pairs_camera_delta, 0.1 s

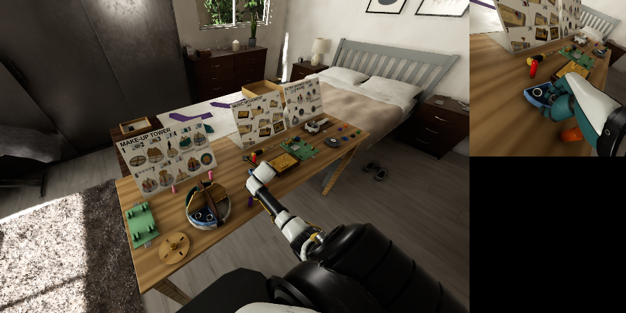R 123 91 912, -24 51 83, 56 -62 54, 9, tips 15 30 125, 16 65 126, 7 44 74, -10 40 66, -22 39 59. Base. Head -34 43. Camera 741, 0 -73 -68

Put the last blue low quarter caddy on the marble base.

position x=-1 y=+10 z=+10 rotation rx=+0.1 ry=+0.1 rz=+0.0 grip=+1 thumb thumb_x=+0 thumb_y=+0 thumb_z=+0 index index_x=+0 index_y=+0 index_z=+0 middle middle_x=+0 middle_y=+0 middle_z=+0 little little_x=+0 little_y=+0 little_z=+0 | base forward=+0 left=+0 turn_left=+0.0
